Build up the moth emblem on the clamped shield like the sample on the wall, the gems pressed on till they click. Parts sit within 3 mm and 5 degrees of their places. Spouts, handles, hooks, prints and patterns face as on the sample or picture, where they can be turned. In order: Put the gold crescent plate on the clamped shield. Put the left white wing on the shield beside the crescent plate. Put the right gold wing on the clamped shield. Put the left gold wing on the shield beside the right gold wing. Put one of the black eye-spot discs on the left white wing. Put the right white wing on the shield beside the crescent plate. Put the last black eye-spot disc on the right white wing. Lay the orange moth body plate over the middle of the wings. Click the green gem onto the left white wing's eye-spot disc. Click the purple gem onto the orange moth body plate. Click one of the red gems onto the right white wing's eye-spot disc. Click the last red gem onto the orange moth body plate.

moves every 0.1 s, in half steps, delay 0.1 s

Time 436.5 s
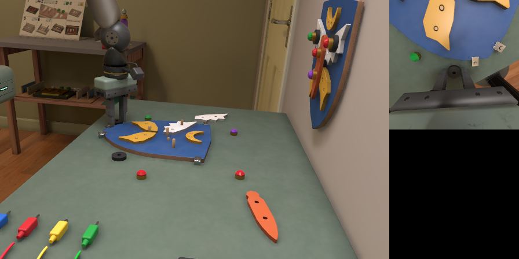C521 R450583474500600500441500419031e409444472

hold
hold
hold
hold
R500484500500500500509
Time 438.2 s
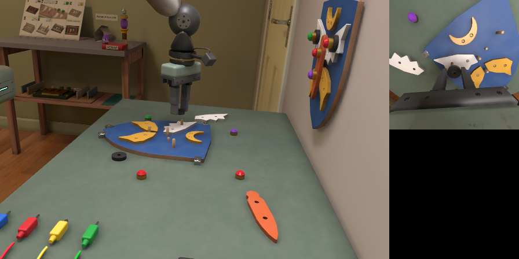C521 R494571467499600500441500419032e422457467

hold
hold
hold
R500504500500500500504
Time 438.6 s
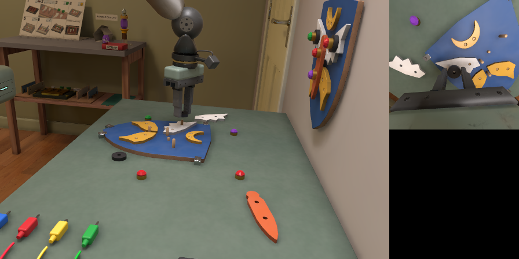C521 R496572466500600500441500419032e423459467

R500508500
R502512501
R502512501
R500514500
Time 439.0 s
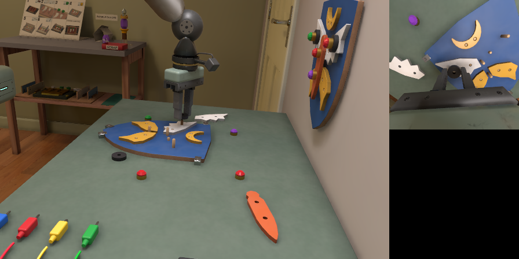C521 R496574467500600500441500419031e424460467

R498514499
R499514502
R499512502
R500512500
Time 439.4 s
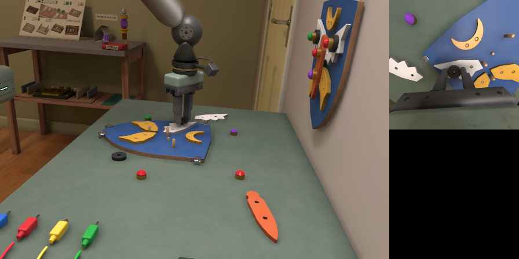C521 R496577467500600500441500419031e425462467

R500510500
R500506500
R500502500
hold
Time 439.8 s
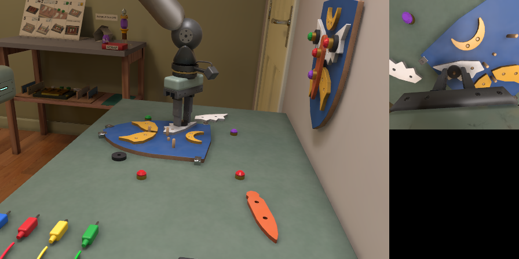C521 R496579467500600501441500419031e426463467

hold
R500500500500500500510
R500500500500500500509
hold
hold
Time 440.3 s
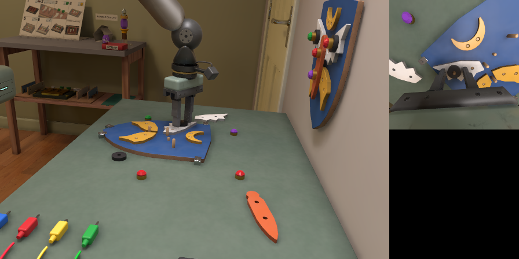C521 R496579467500600500441500419040e426463467

R500498500
R500486500
R502474504500496500504e491488508
R512466516500484500500
R526468531500470500508
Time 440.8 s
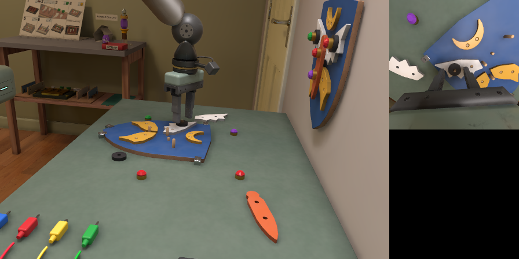C521 R496575467500600500443500418044e425461468

R544482551500452500500
R556496567500436500509
R563502578500426500500
R567502580500424500505
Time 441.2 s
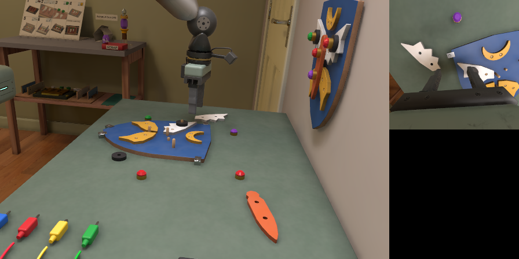C521 R506572479500600500480500402061e427467469

R559512569500434500500
R545522554501450498500
R528524532501470498500
R513526514501486498500
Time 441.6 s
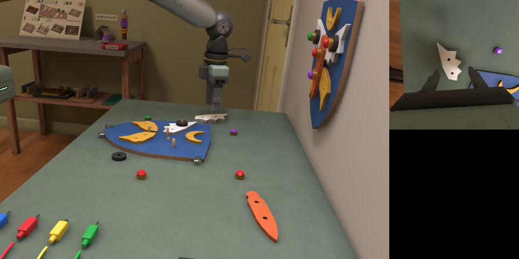C521 R518575493499600500525500403066e434485472

R504516505
R502504501
R500500500500500500500
hold
R500502500
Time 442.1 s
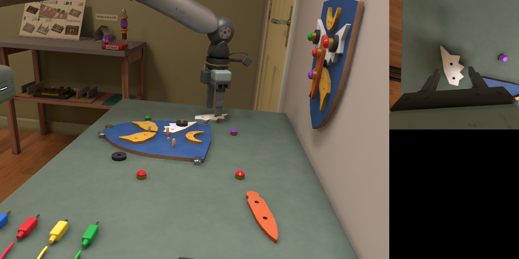C521 R519577494500600500528500404066e436490473

R500508500
R500516500
R499522502
R499522502
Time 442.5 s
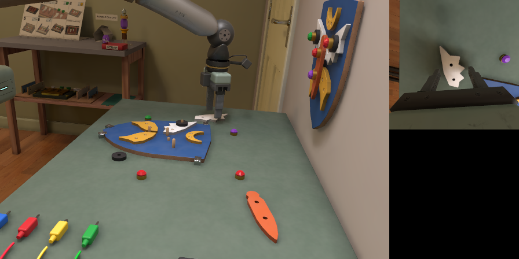C521 R519580494500600500528500404066e436491473

R500518500
R500512500
R500506500
R502502501
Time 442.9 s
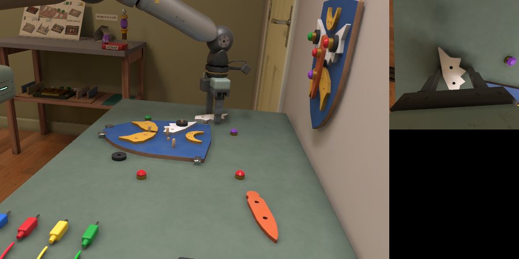C521 R518583494500600500528500404066e436493473

R500500500498500499460
R500500500498500499460
R500498500500500500460
R500502500500500500490
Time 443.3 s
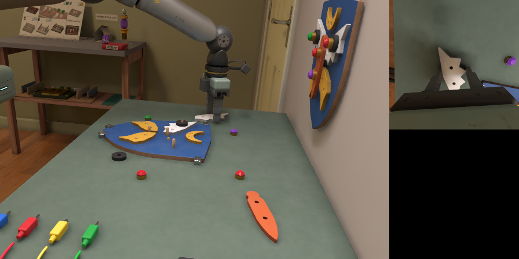C521 R519583494500600500528500404054e436493473

R500500500500500500490
R500500500500500500490
hold
R500500500
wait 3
R500484500500500500509
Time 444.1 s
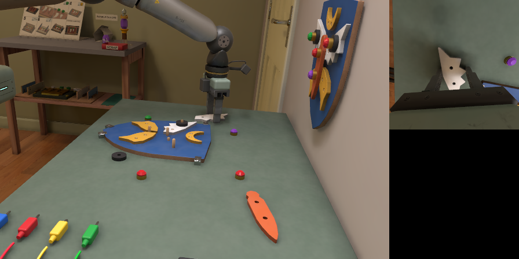C521 R519583494500600500528500404054e436493473

R499466497500502500500
R493446484500512500500
R482438467500524500500
R471448439500544500500
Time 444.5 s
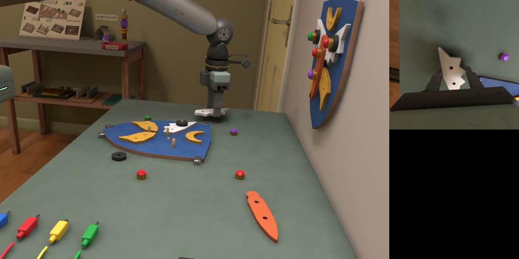C521 R518577493500600500524500403054e435488473

R460472414500564500500
R452490400500576500500
R447496395499580502500
R447498393499582502500
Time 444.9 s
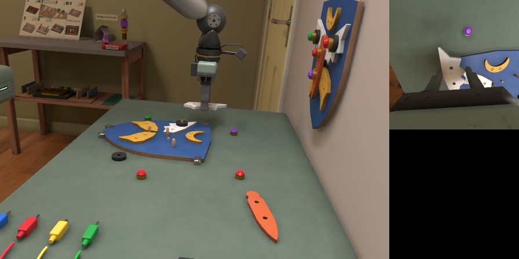C521 R510570476501600500480500402054e429469467

R448500391500582500500
R449500392500580500500
R451500397500578500500
R455502409499570502500
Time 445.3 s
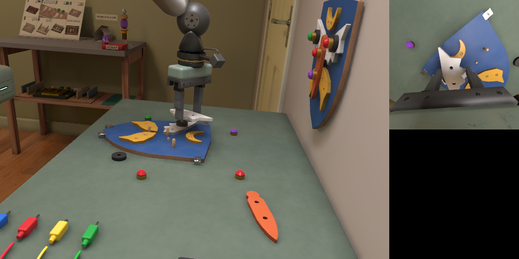C521 R498569452500600500427500432054e424459461

R464506426499556502500
R477514452500536500500
R486516473500520500500
R494510490
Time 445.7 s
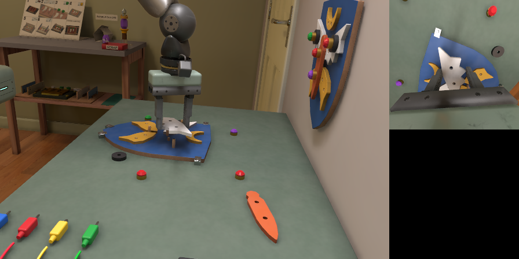C521 R490571436500600500405500469054e423456457

R499504497500502500500
hold
hold
R502504501500500500504
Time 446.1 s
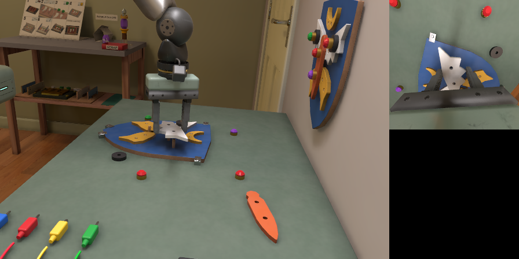C521 R489572435500600500404500473054e423456456

R502508504499500502500
R501512503
R502514501
R500514500
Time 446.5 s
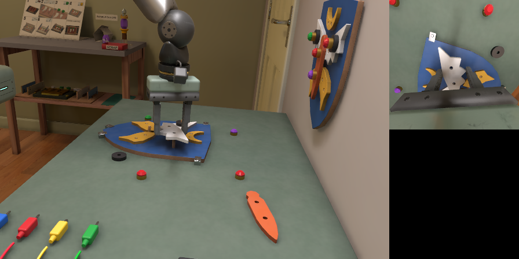C521 R490574435499600500404499473054e424457457

R500514500
R500514500
R500514500
R500514500
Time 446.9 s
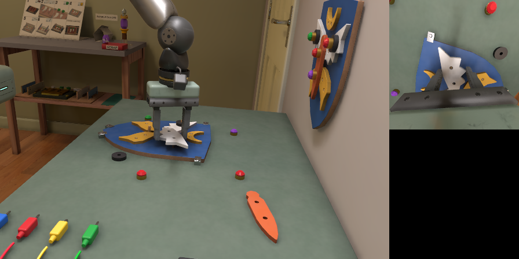C521 R490577435499600500404499473054e425459457

R500514500
R500512500
R500510500
R500506500
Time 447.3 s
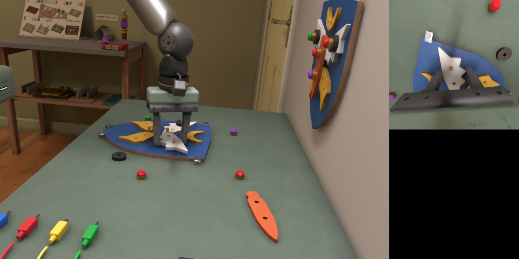C521 R490580435499600500404499473054e426461457

hold
hold
R500500500500500500510
R500500500500500500508
hold
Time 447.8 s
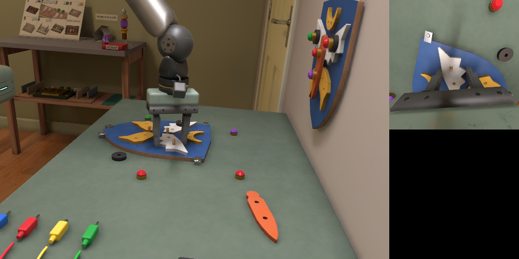C521 R490581435499600500404499473056e427461456

hold
R500492500e498498508
R500478500500498500500
R493466496500486500500
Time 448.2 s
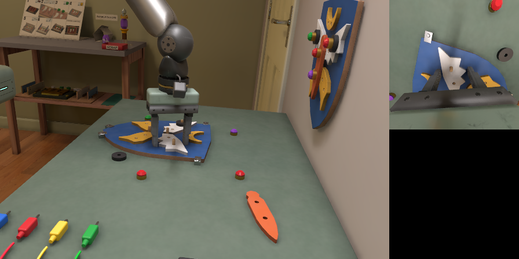C521 R490580435499600500404499473062e426461457

R479458488500468500500
R465464480500446500494
R455480474500424500500
R446494469500414500500
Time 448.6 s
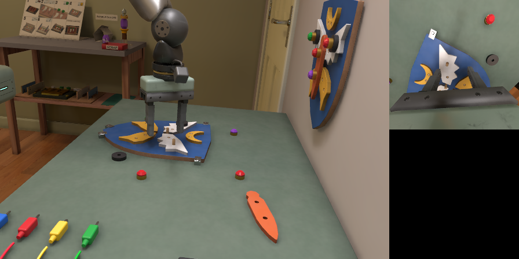C521 R486572433500600499413499451060e421453454

R444498470502412501496
R444500472502410501500
R445502471500410500496
R447508472500414500500
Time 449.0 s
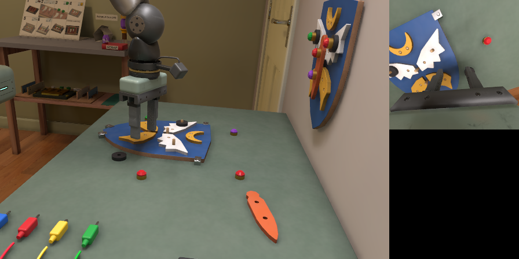C521 R474572426500600500463500407052e415446443

R453516473500424500497
R465524480502442501500
R480526491502468501500
R491522495500486500500
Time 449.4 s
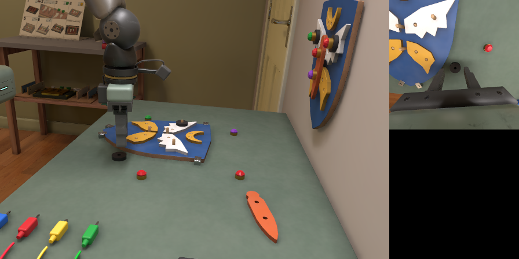C521 R464575421500600500518500402045e411443433

hold
hold
hold
R500508500
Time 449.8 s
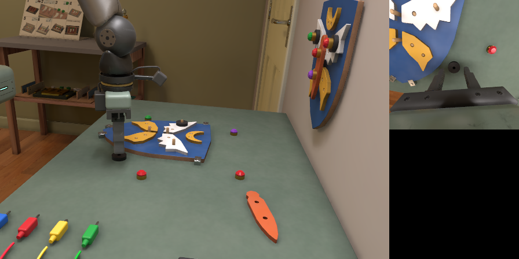C521 R463577420500600500524500403045e412444432

R500518500
R500522500
R501522503499500502500
R499518502
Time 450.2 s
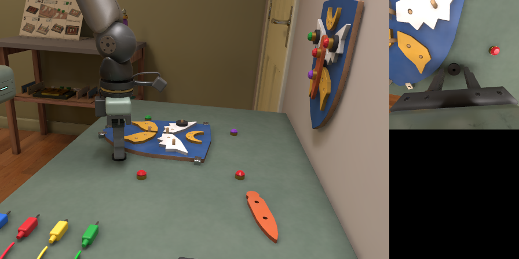C521 R462581420500600500524500403045e414446431

R500512500
hold
hold
R500500500500500500460
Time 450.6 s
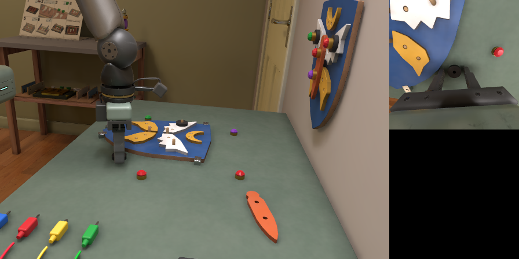C521 R463583420500600500524500403045e416448431

R500500500500500500460
R500500500500500500460
R500502500500500500490
R500502500500500500490
R500500500500500500490
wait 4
R500486500500500500509
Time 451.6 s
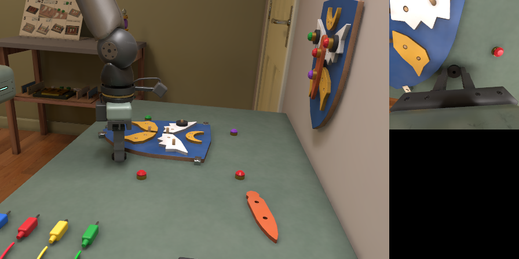C521 R463583420500600500524500403030e416448431

R503466502
R517444507
R538434515
R569450528
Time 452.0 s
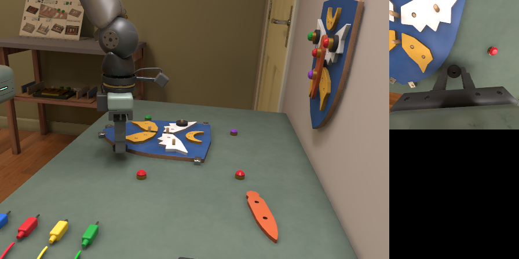C521 R464576421500600500524500403031e412444433

R593476540
R600496542
R593504540
R565514528
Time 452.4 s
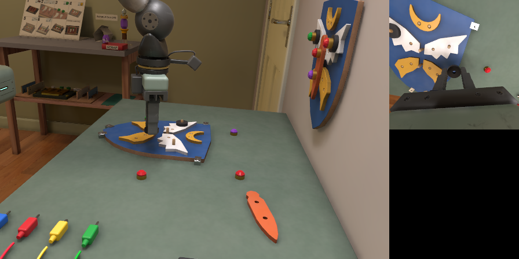C521 R482569428499600500524500403031e417449438

R537518517
R516512505
hold
hold
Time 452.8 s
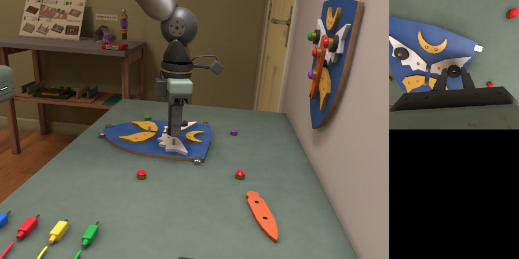C521 R492572433499600500524500403031e423455440

hold
R500504500500500500504
R498508499
R500510500
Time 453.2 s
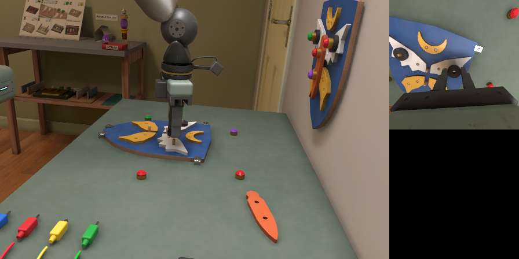C521 R492573433500600500524500403031e423456440

R500510500
R500512500
R500514500
R500514500
